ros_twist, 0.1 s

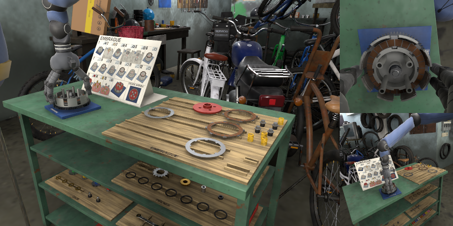R 747 161 64, 1 1 -100, -80 60 -1, 138, tips 0 -81 177, 15 78 179, -15 81 178. Base. Camera -171 -511 403, 90 24 -37, 25 -97 0

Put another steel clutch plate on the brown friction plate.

twist: {linear: {x: -0.001, y: -0.001, z: 0.014}, angular: {x: 0.00, y: 0.00, z: 0.00}}
gripper: {position: 0.139}
thumb: {thumb_x: 0.000, thumb_y: 0.000, thumb_z: 0.000}
index: {index_x: 0.000, index_y: 0.000, index_z: 0.000}
middle: {middle_x: 0.000, middle_y: 0.000, middle_z: 0.000}
cmd_vel: {linear: {x: 0.000, y: 0.000}, angular: {z: 0.00}}
